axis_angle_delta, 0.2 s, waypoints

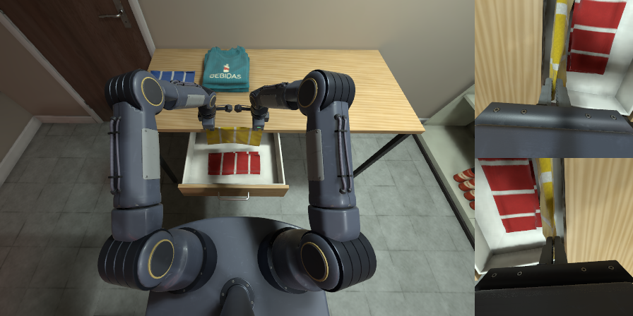R 616 -89 868, 16 0 -99, 99 -1 16, 3. L 618 119 868, 16 0 -99, -99 2 -16, 7. Base. Head 0 60. Camera 41 0 1592, 49 0 -87, 0 -100 0

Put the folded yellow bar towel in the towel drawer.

right position: 0.0 0.0 -2.9; rotation: -0.02 0.18 0.98 1.4; gripper: 0.0
left position: 0.0 0.0 -2.9; rotation: -0.03 0.11 0.99 1.7; gripper: 0.5
base: 0.0 0.1 0.0
head: 0.1 0.0
